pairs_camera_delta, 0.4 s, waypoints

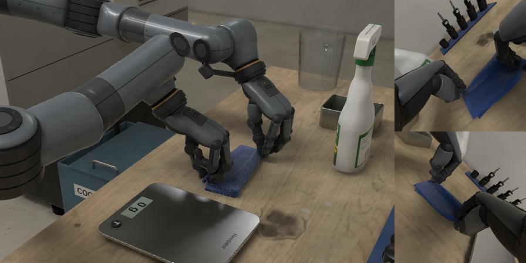R 21 75 978, 5 90 44, 94 11 -33, 7, tips 17 36 123, 25 58 124, 6 60 124, -13 40 61. L 135 30 1053, -2 89 46, -75 -32 58, 0, tips 16 -38 124, 24 -54 126, 6 -55 125, -13 -48 121. Camera 536, -1 -89 -45

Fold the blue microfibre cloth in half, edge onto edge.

R: position x=+5 y=-15 z=-10 rotation rx=+0.1 ry=+0.1 rz=-0.2 grip=-7 thumb thumb_x=+0 thumb_y=+3 thumb_z=-1 index index_x=+0 index_y=+0 index_z=+0 middle middle_x=+0 middle_y=-2 middle_z=-1 ring ring_x=+0 ring_y=+1 ring_z=-1 | L: position x=+0 y=+0 z=+0 thumb thumb_x=+7 thumb_y=-40 thumb_z=-22 index index_x=-2 index_y=+27 index_z=-13 middle middle_x=+0 middle_y=+12 middle_z=-6 ring ring_x=+0 ring_y=+0 ring_z=+0
